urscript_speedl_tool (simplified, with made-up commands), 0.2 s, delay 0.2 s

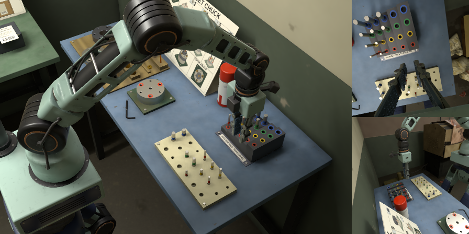R 185 961 821, 1 100 2, 52 1 -85, 22. Base. Camera 1080, 0 74 68, 100 1 0

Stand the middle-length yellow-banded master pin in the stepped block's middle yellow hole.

speedl(in_tool([-0.167, 0.067, 0.073, 0.00, 0.00, 0.00]), a=5)
rq_move(214)
set_base([0.000, 0.000, 0.00])
